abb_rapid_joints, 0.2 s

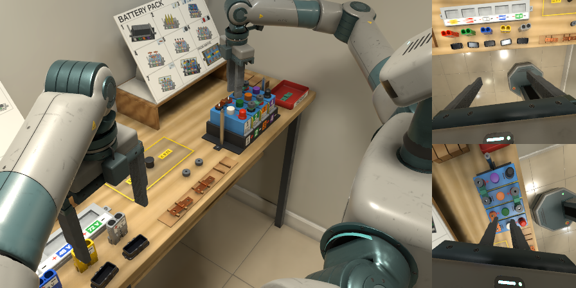R joints 106 57 -96 97 -80 96 -20, 601 -393 162, 0 0 -100, -87 50 0, 34. L joints 124 56 -92 120 -60 103 -113, 451 287 292, 0 0 -100, 0 -100 0, 128. Torso joints 617. Base. Camera 81 565 803, 41 -67 -62, -85 -53 0
T_ROB_R: MoveAbsJ [106.3,57.5,-96.5,97.2,-80.4,95.8,-20.2], vmax, fine, tool0;
T_ROB_R: g_MoveTo 34.1;
T_ROB_L: MoveAbsJ [124.2,55.7,-92.3,119.5,-60.1,102.5,-113.2], vmax, fine, tool0;
T_ROB_L: g_MoveTo 128.0;
Set_torso [617.5];
Set_base [0.0,0.0,0.0];

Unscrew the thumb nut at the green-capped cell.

T_ROB_R: MoveAbsJ [107.3,60.9,-96.7,102.3,-80.1,96.1,2.0], vmax, fine, tool0;
Set_base [0.1,-0.2,0.0];
